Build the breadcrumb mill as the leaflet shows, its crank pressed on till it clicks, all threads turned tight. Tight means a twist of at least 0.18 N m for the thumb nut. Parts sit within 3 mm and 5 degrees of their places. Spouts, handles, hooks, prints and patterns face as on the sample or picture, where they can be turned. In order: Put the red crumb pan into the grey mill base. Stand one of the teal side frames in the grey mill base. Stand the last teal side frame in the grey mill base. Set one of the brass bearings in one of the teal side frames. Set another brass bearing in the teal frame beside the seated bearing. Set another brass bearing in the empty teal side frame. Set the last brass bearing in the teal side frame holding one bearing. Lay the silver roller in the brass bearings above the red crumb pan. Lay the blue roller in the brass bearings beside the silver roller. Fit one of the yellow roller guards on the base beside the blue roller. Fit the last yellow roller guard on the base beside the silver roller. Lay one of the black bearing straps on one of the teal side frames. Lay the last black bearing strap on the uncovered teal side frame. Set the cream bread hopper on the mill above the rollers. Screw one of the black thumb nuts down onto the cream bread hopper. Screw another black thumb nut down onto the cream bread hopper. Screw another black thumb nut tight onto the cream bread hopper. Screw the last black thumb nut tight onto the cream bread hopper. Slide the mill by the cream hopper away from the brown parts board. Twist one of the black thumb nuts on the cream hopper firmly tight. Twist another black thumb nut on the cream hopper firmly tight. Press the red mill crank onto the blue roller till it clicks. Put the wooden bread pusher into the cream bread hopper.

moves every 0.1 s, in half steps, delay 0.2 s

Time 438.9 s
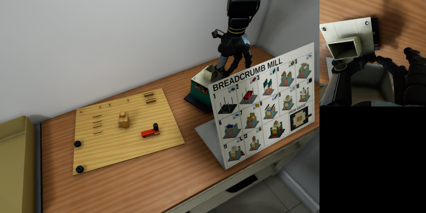C548 R569626410504600503583495556019t500477675i530594676m500519677r470595676e549471331

R500500500
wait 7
Rt500517494m500477490
Rt500505499m500493498
Rt500499500m500500501
Rm500501500
Rt500499499
Rm500500499
Rt500498499m500502499
Rt500498500
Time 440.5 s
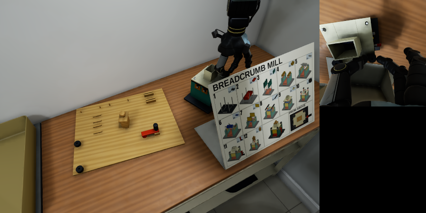C548 R569626410504600503583495556024t500474675i530594676m500521678r470595676e549471331

Rm500502500
Ri500506497m500502500r500505497
Ri500518491m500502501r500516491
Ri500520489m500502501r500520489
Ri500516490m500502501r500519488
R500498500500494500500i500514490r500515489
R500498500500488500500i500511491r500506495
